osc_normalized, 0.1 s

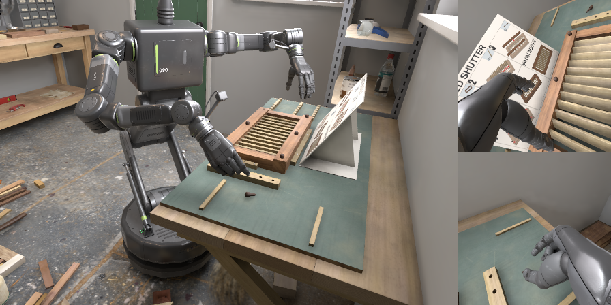R 664 -32 889, 18 64 -75, 97 -25 2, 15, tips 15 25 125, 15 68 125, 6 44 74, -10 40 66, -22 39 60. L 370 417 974, 0 -1 -100, -98 19 0, 96, tips 15 12 123, 21 -105 124, 4 -106 125, -12 -106 122, -28 -104 102. Base. Camera 1263 -478 1333, -74 49 -47, 53 85 5

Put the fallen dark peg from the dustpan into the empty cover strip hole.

[0.017, 0.016, -0.092, 0.016, 0.004, -0.003, 0.69, 0.000, 0.000, 0.000, 0.000, 0.000, 0.000, 0.000, 0.000, 0.000, 0.000, 0.000, 0.000, 0.000, 0.000, 0.000, 0.000, 0.000, 0.000, 0.000, 0.000, 0.000, -1.00, 0.000, 0.000, 0.000, 0.000, 0.000, 0.000, 0.000, 0.000, 0.000, 0.000, 0.000, 0.000, 0.000, 0.000, 0.000, 0.000, 0.000, 0.000]
